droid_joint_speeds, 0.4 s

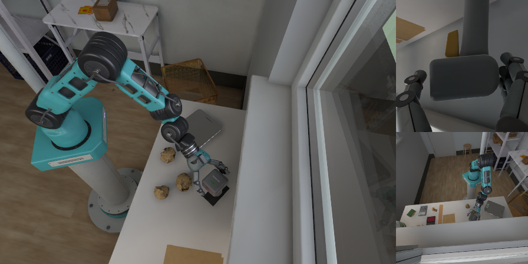R joints 22 43 107 30 -15 -57, 538 -369 167, 42 -69 -59, 86 52 0, 97, tips 0 -57 122, 19 55 123, 0 55 123, -19 55 123. Camera 409 -639 924, 14 53 -84, 97 -24 1

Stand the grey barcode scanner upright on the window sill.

[0.00, 0.01, 0.00, 0.00, 0.00, 0.00, 0.19, 0.000, 0.012, 0.004, 0.000, -0.007, 0.002, 0.000, -0.007, 0.002, 0.000, -0.007, 0.002]
